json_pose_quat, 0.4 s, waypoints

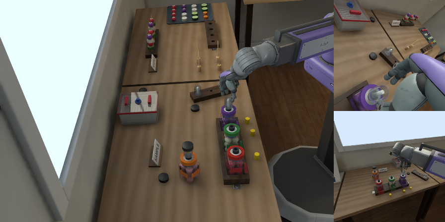R 587 38 184, -3 6 -100, 6 -100 -7, 41, tips 15 19 122, 24 75 123, 6 75 123, -9 31 76, -17 31 67. Base. Camera 1130 1054 1071, -21 -74 -64, -93 34 -9
{"arm": {"position": [0.587, 0.038, 0.184], "rotation": [0.033, -0.999, -0.031, 0.014], "gripper": 0.041, "thumb": [0.015, 0.019, 0.122], "index": [0.024, 0.075, 0.123], "middle": [0.006, 0.075, 0.123], "ring": [-0.009, 0.031, 0.076], "little": [-0.017, 0.031, 0.067]}, "base": [0.000, 0.000, 0.000]}

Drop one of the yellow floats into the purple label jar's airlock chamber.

{"arm": {"position": [0.535, 0.035, 0.169], "rotation": [0.015, -0.997, 0.080, 0.006], "gripper": 0.040, "thumb": [0.015, 0.020, 0.122], "ring": [-0.009, 0.031, 0.077], "little": [-0.018, 0.032, 0.071]}}
